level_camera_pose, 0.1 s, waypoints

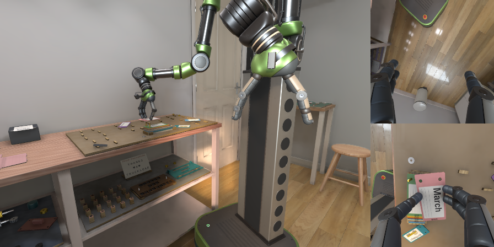R -219 191 1045, -9 100 -1, -80 -7 60, 39, tips 0 -28 146, 12 28 147, -12 28 147. L 191 82 423, 0 100 0, 87 0 -48, 126, tips 0 75 145, 12 -74 147, -12 -74 147. Base. Camera 295, -1 22 98, 100 3 0
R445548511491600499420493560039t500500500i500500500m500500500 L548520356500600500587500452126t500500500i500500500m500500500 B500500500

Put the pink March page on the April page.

R449548509496600500427498568024t500504499i500497500m500497500 L548520356500600500588500453126
